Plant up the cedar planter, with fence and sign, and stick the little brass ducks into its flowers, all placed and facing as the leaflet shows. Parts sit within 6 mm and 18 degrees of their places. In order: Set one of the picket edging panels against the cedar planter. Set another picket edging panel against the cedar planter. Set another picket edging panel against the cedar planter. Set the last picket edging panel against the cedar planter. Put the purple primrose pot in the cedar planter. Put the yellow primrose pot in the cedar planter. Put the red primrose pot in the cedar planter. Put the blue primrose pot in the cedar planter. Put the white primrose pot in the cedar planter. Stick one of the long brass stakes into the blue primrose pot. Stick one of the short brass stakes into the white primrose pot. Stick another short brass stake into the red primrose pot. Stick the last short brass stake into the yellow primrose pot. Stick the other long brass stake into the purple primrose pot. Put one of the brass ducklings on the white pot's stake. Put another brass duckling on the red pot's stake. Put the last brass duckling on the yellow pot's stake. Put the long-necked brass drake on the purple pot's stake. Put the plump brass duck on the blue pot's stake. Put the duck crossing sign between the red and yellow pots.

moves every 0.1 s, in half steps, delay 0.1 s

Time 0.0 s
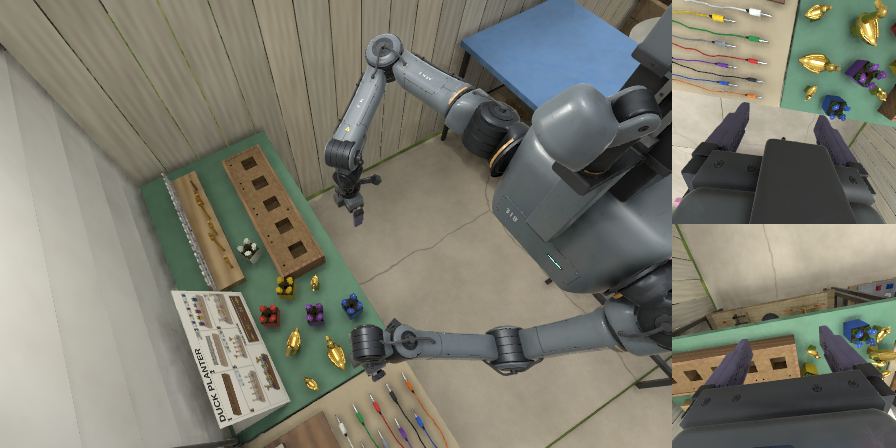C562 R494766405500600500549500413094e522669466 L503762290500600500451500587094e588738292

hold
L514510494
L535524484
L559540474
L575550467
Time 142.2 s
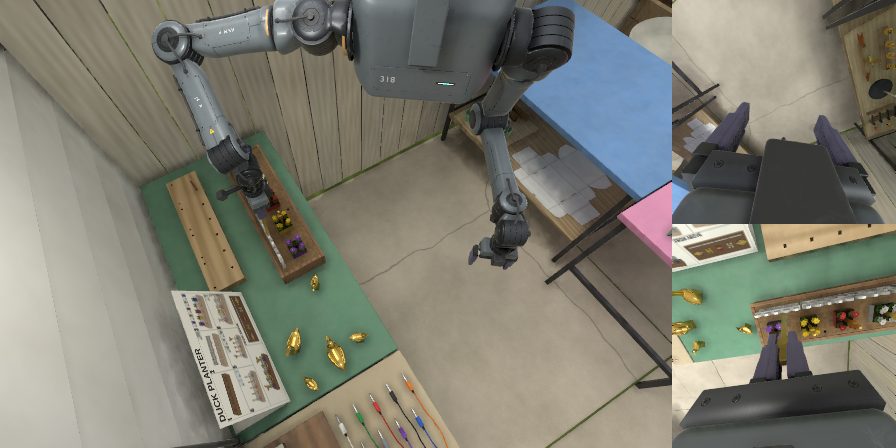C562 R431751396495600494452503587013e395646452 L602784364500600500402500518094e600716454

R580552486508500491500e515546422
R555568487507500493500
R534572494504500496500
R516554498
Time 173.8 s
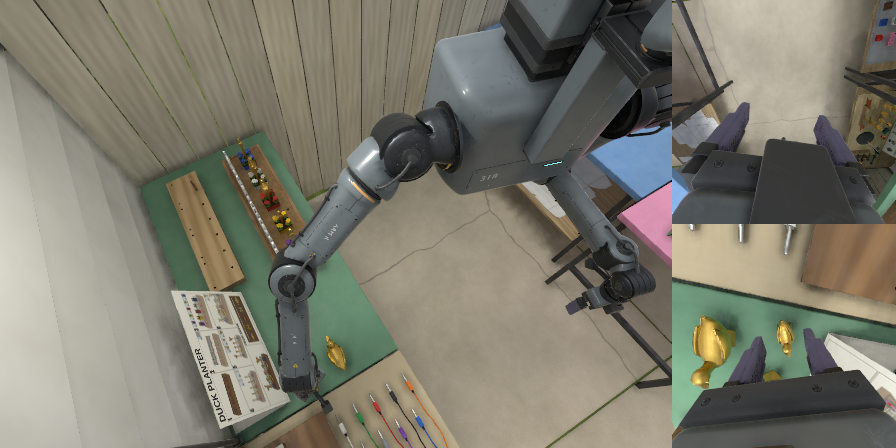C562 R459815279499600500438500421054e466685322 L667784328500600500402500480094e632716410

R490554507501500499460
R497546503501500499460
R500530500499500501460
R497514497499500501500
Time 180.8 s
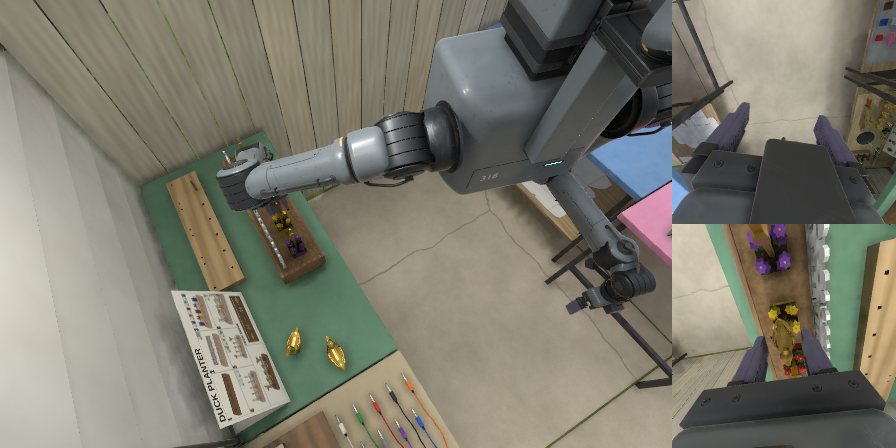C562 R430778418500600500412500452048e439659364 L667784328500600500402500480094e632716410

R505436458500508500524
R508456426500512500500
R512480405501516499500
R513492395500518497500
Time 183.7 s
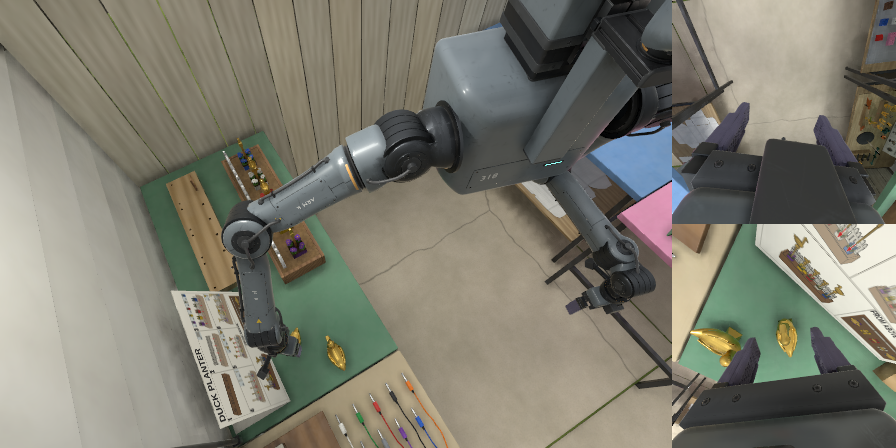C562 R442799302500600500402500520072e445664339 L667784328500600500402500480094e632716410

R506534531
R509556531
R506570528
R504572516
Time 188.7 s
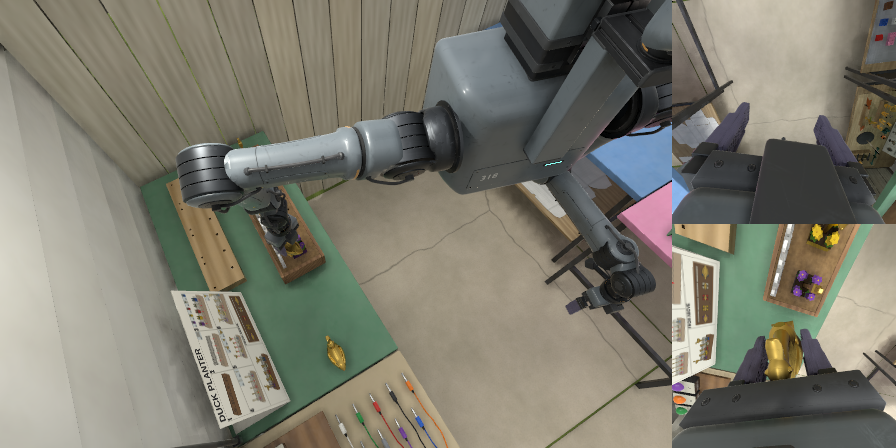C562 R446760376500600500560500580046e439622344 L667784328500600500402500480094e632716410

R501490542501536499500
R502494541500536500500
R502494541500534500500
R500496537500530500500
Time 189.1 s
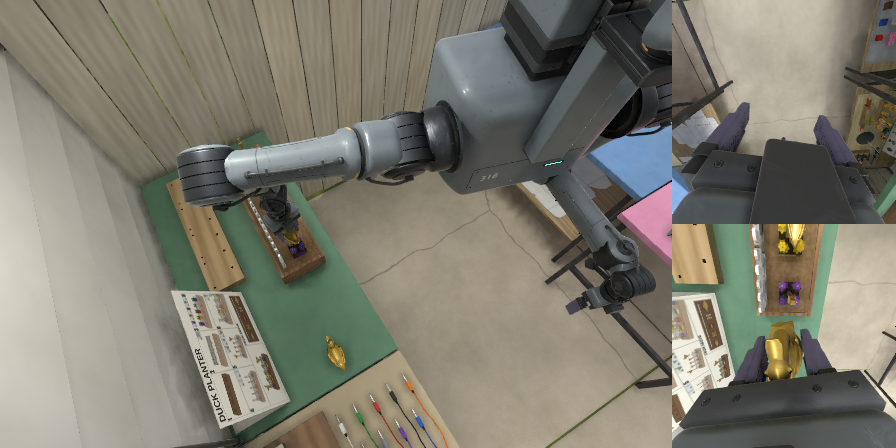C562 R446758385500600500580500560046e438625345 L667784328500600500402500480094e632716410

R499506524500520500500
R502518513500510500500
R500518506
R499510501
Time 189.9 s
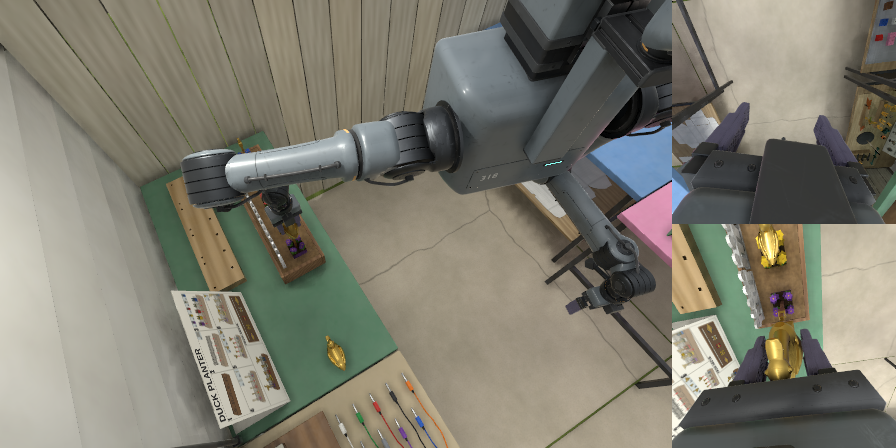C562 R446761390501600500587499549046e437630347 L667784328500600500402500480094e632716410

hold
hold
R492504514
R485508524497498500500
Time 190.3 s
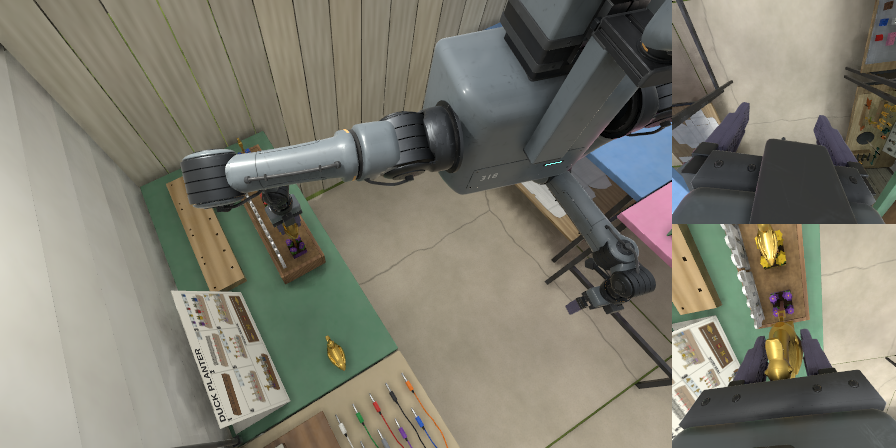C562 R446761390501600500588500548046e437631348 L667784328500600500402500480094e632716410

R489510520
R497514506
R500516500
R499516501
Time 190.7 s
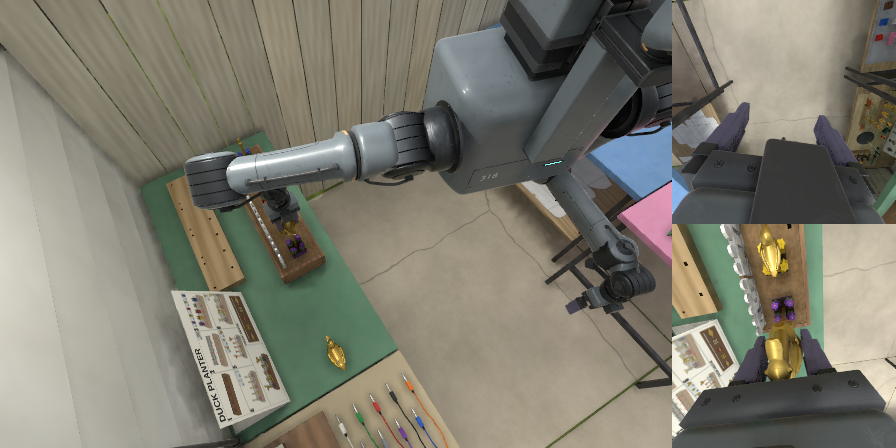C562 R444764393501600499587500549046e437635350 L667784328500600500402500480094e632716410

R497514506
R494512509
R496506507
hold
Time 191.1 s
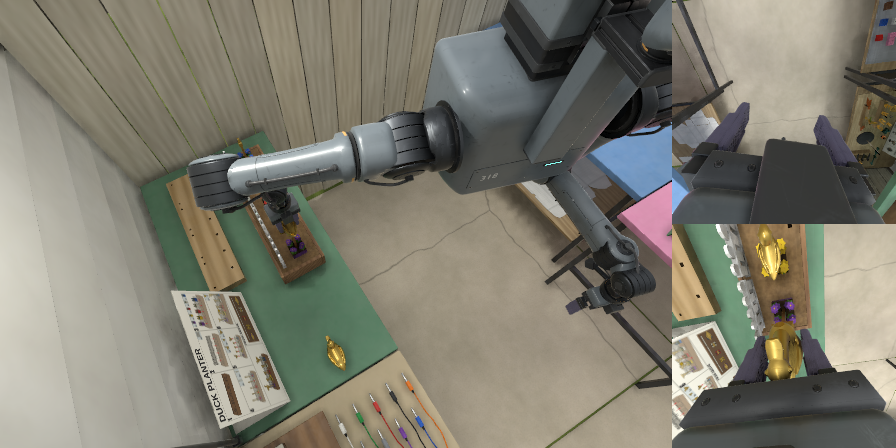C562 R443767395501600499587500549046e437638351 L667784328500600500402500480094e632716410

R501500496
R503502494
R503504494
R501506496
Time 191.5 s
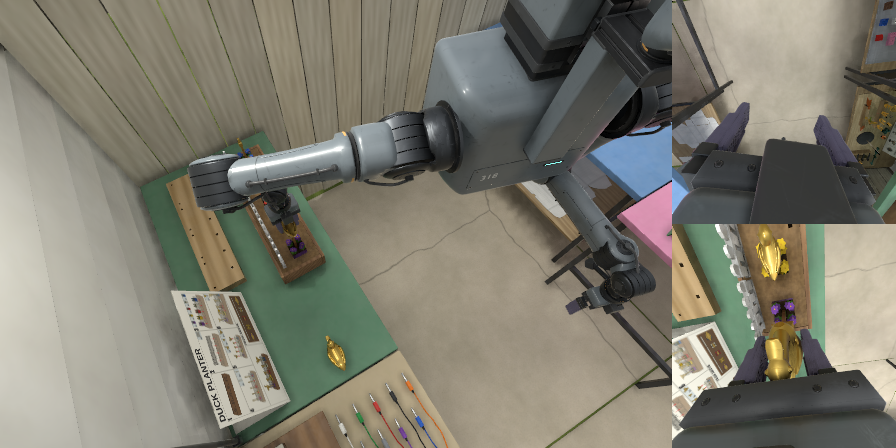C562 R444768394501600499587500549046e437638351 L667784328500600500402500480094e632716410

hold
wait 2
R501502501500500500520
hold
hold
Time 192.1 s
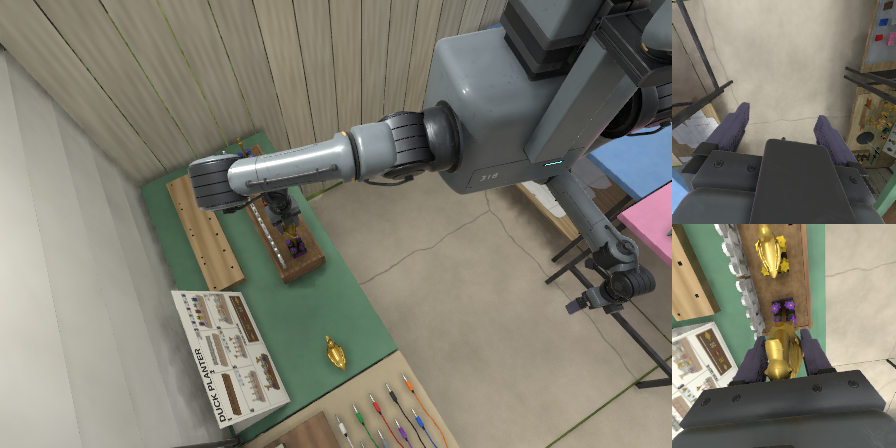C562 R444768394500600499587500549046e437638351 L667784328500600500402500480094e632716410

R501502499
hold
hold
R500484500
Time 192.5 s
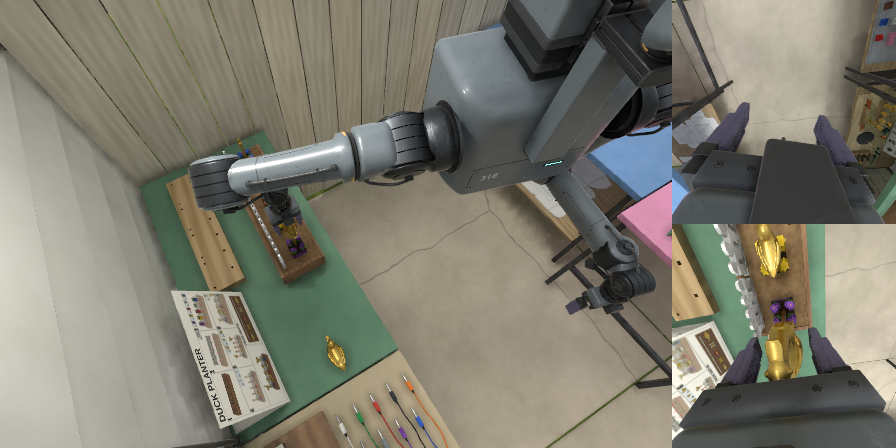C562 R444769393501600499587500549066e437638351 L667784328500600500402500480094e632716410

R499456501
R499426501
R500404500
R504416487501500501500
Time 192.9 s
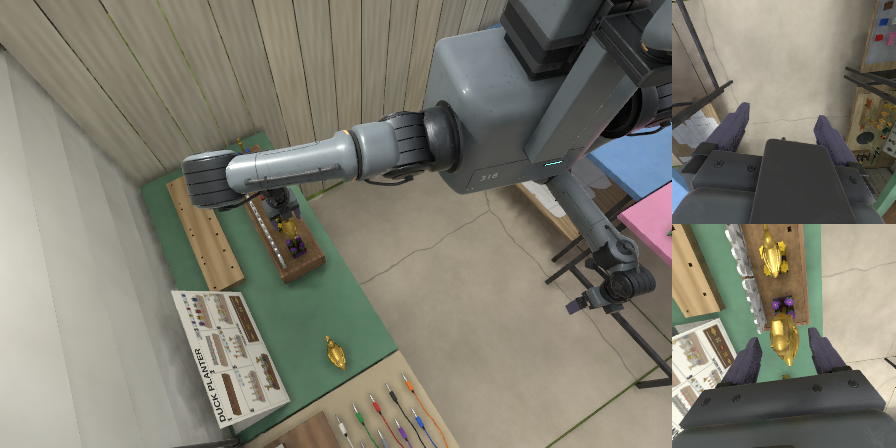C562 R444754394500600499587500549066e438627346 L667784328500600500402500480094e632716410

R512452462501500507500
R525494437501500507514e513454484
R533530420e506474500
R534550413500500497500e500492503
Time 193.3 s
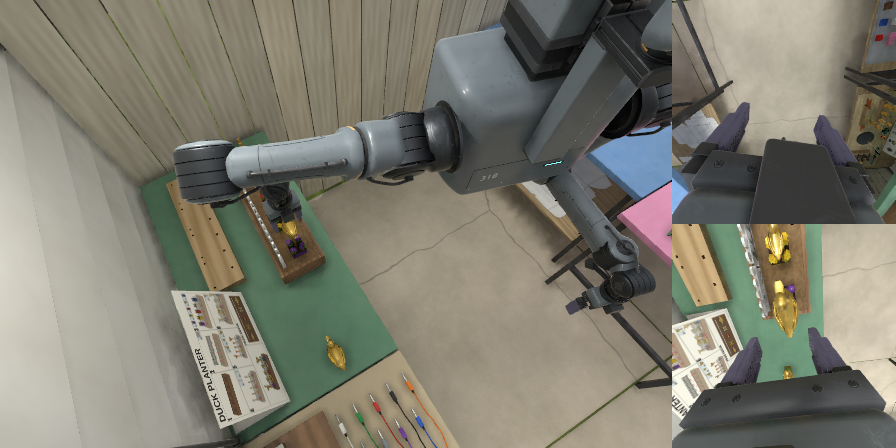C562 R449751381496600500587503549066e440617343 L667784328500600500402500480094e632716410

R534554410499500493500e497508503
R534556410499500493500e496520501
R533558412
R531558413
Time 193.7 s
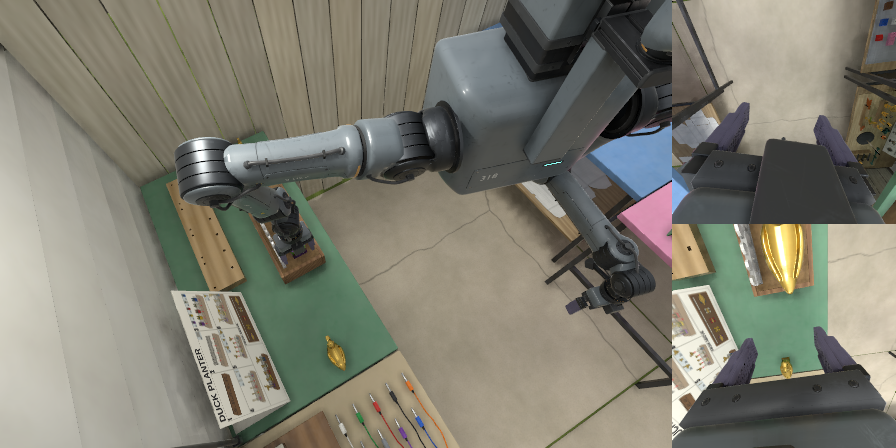C562 R456763362500600499587500549080e439622344 L667784328500600500402500480094e632717410

R531558413
R531560413
R533560415
R533558415
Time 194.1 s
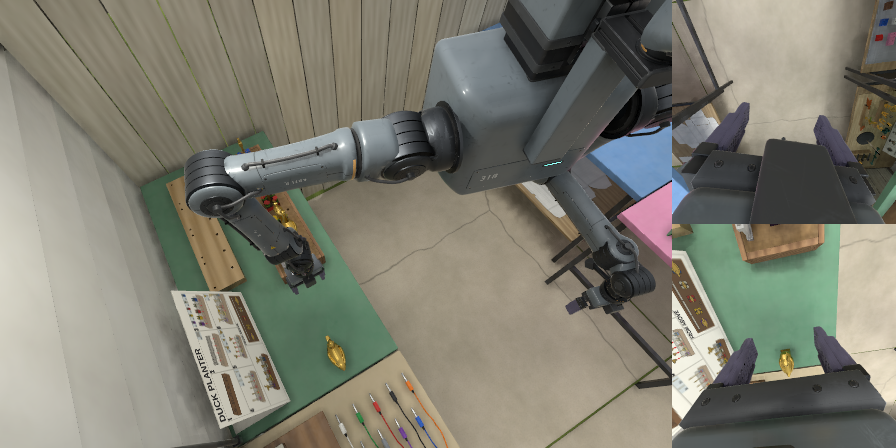C562 R463777342500600499587500549080e438635345 L667784328500600500402500480094e632716410

R533558415
R533558415
R533558415501500501500
R532558416
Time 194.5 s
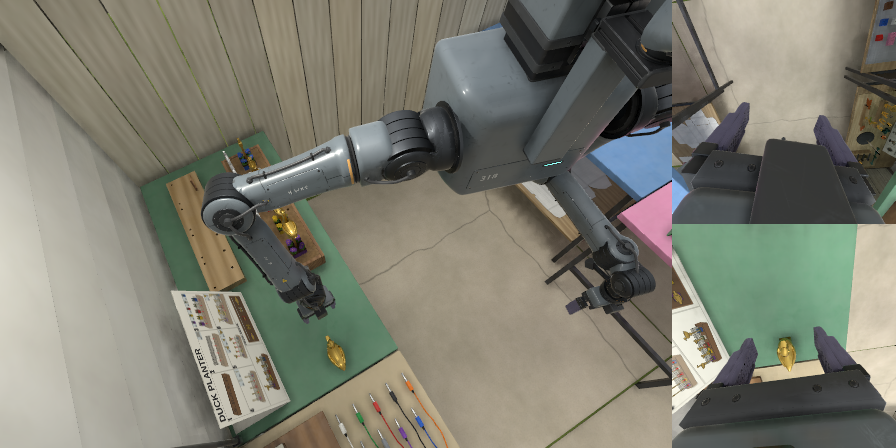C562 R470790323500600500587500549080e440653345 L667784328500600500402500480094e632716410

R529556422
R523550442
R512540467
R504528487500500500500
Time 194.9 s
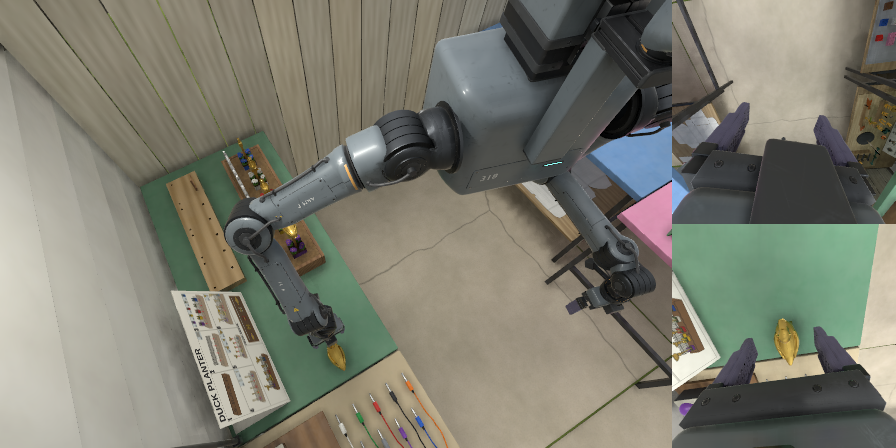C562 R475801310500600500587500549080e446669342 L667784328500600500402500480094e632716410

R500516497
hold
R499502501
hold
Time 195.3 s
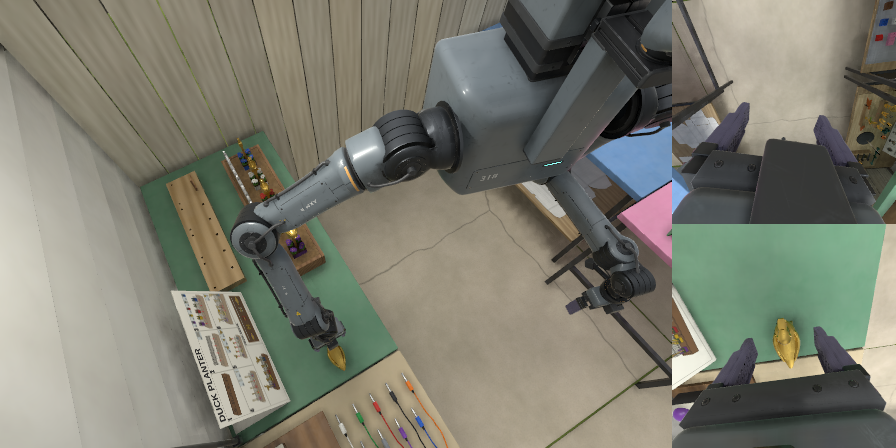C562 R475803310500600500587500549080e447671342 L667784328500600500402500480094e632716410

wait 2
R508512486
R514526472500502500500
R519544466
R515558470
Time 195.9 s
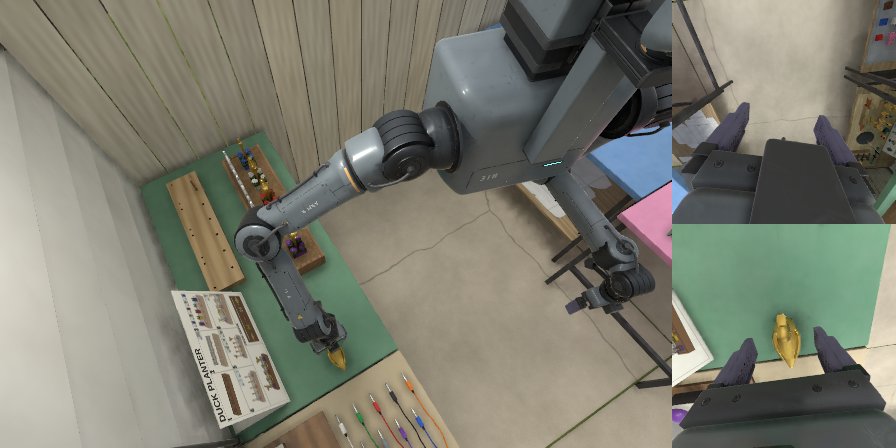C562 R476807306500600500588500548080e451678340 L667784328500600500402500480094e632716410

R510562484
R504556496499500501460
R500544500499500501460
R499530501500500500460
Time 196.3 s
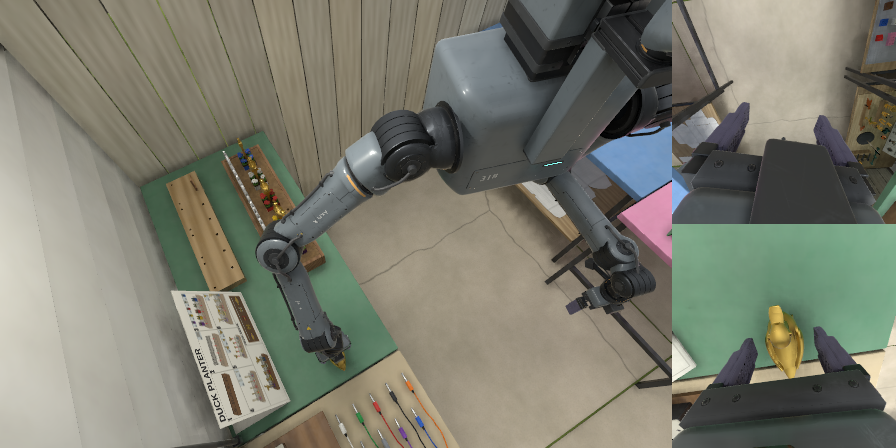C562 R478820303500600500588500548080e459688339 L667784328500600500402500480094e632716410

R500514500500500500460
R500504500500500500460
R500502500500500500490
R500502500500500500490
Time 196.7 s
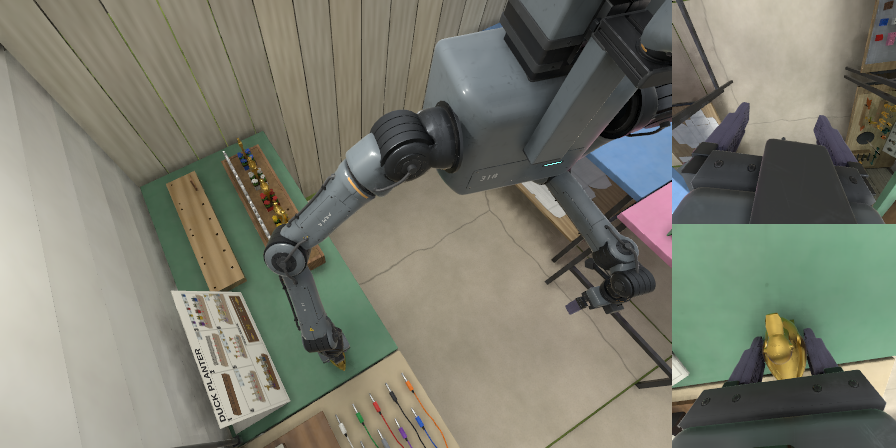C562 R478823303500600500588500548054e461689339 L667784328500600500402500480094e632716410

R500502500500500500490
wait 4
R500476500e484478496
R501448499
R497422494
R497408500
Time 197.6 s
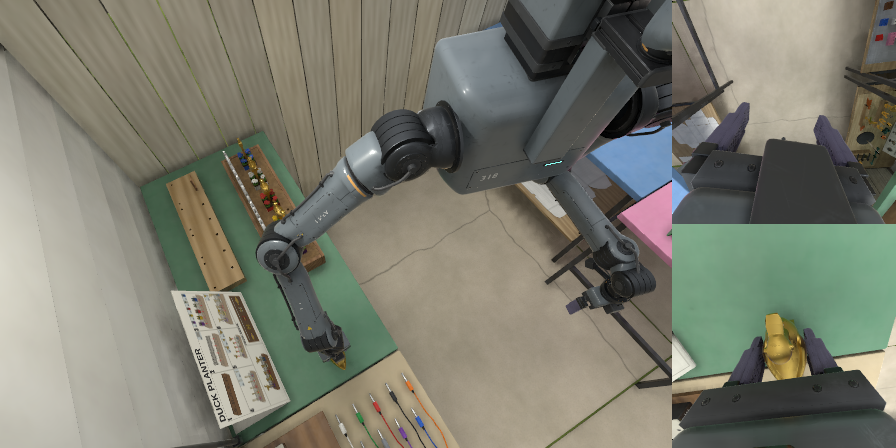C562 R478813302500600500588500548054e454681339 L667784328500600500402500480094e632716410

R499400499
R500402500
R500402500
R500402500
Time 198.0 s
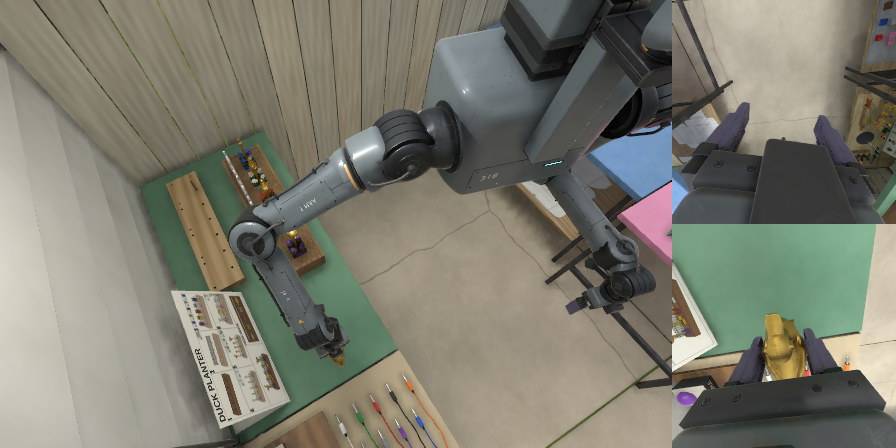C562 R478791303500600500588500548054e445665340 L667784328500600500402500480094e632716410

R499402499
R499402499
R500402500
R501404499
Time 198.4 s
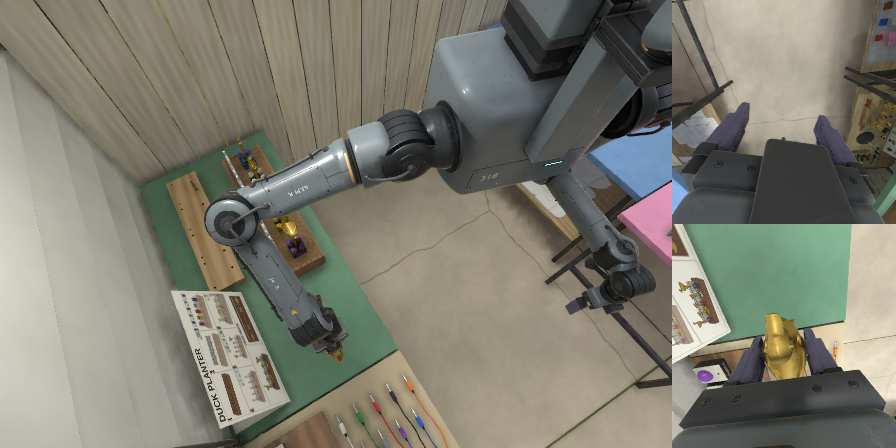C562 R478769303500600500588500548054e440648341 L667784328500600500402500480094e632716410

R500404497500500500500
R499408499
R499426501
R500448500
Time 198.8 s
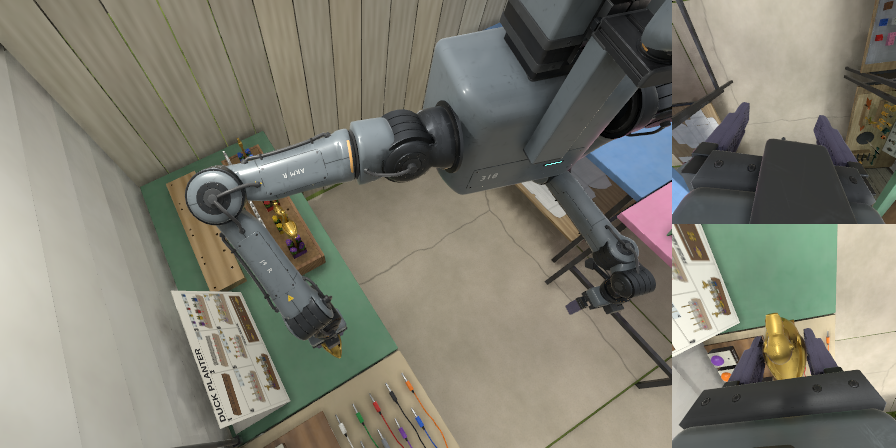C562 R478749303500600500588500548054e438632343 L667784328500600500402500480094e632716410

R501474499
hold
hold
R499498499
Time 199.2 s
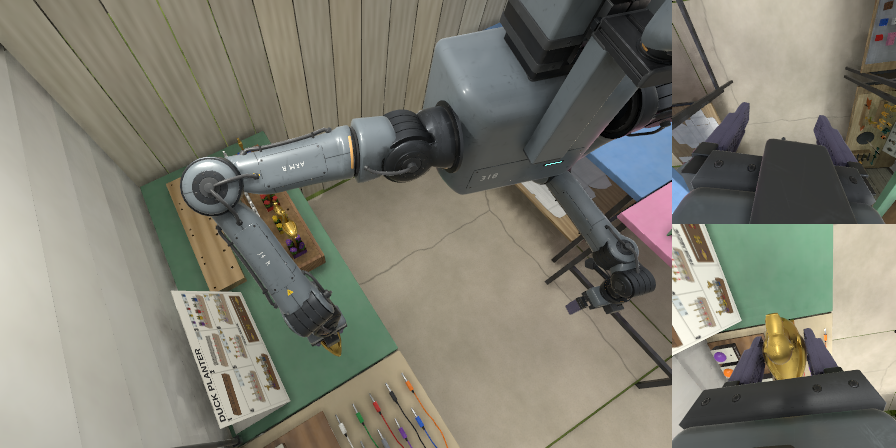C562 R478746303500600500588500548054e438630344 L667784328500600500402500480094e632716410

hold
R499488499e500492503 L500490500e500490500
R500472500e500476503 L500474500e500472500
R501458499e500460500 L499460499e500460500
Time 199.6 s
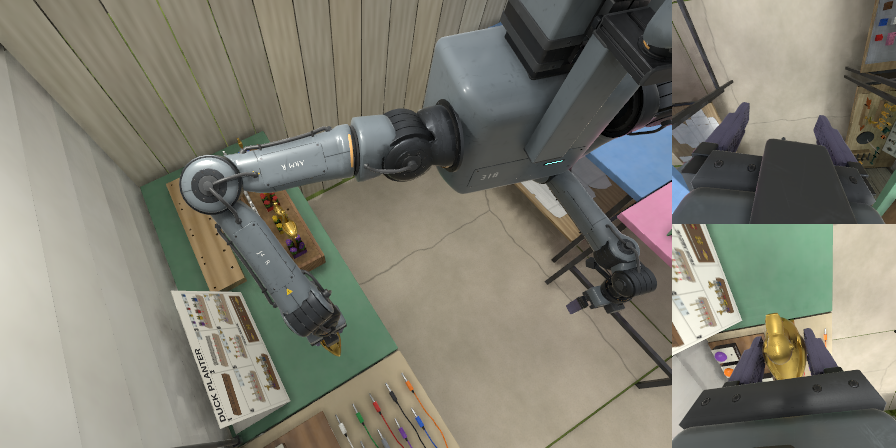C562 R478743303500600500588500548054e438627344 L668781328500600500402500480094e632714410

R500454500e500456500 L499456499e499458501
R500458500e500458500 L500458500e500460500
R499468499e500468500 L499470501e501464499
R500486500e500486500 L500486500e503482500
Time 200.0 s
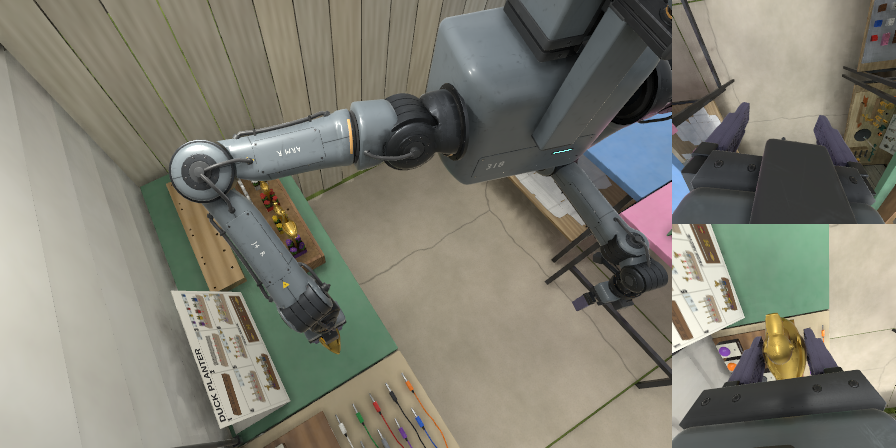C562 R478734303500600500588500548054e438618344 L667772328500600500402500480094e632705410

hold
L500500500
hold
hold
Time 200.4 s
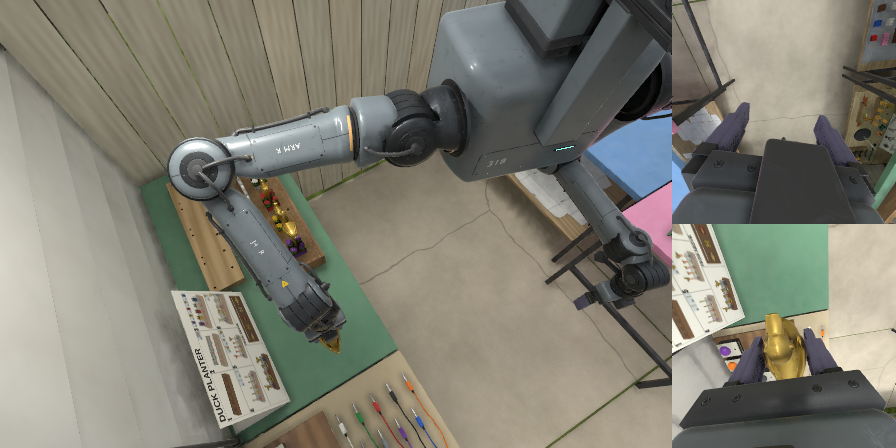C562 R478734303500600500588500548054e438618344 L667772328500600500402500480094e632704410

B499500500
B495499498
B489496496
B481493494
B472491491
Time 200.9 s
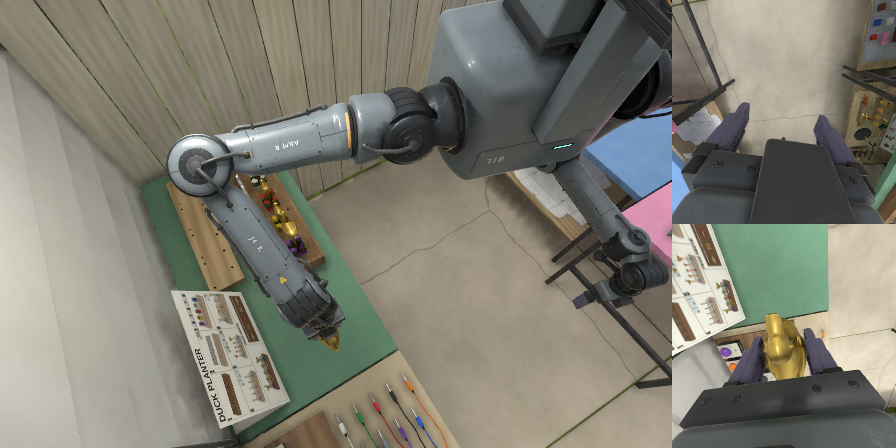C562 R476734306500600500588500547054e435618350 L665772330500600500402500481094e630704414

B464490488
B458488486
B453485484
B447484482
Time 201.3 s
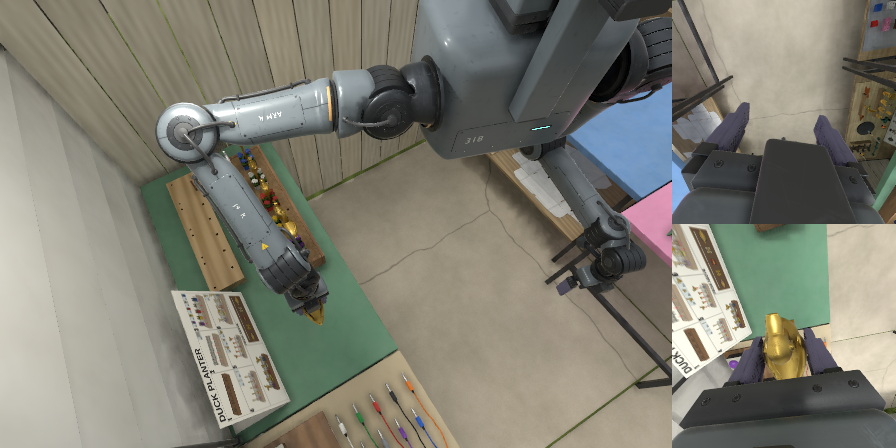C562 R465734326500600500590500544054e425618373 L655772342500600500401500484094e622704428

B442483481
B439482480
B437481479
B435481478
